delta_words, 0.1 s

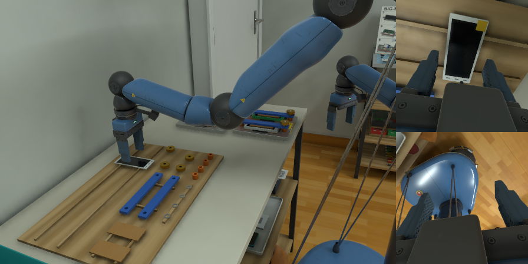R 512 577 1194, 0 100 0, 87 0 50, 94. L -237 515 941, 0 100 0, 39 0 92, 68. Base. Camera 567, -3 44 90, 100 6 0

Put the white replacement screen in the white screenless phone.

L down 15 B500500500
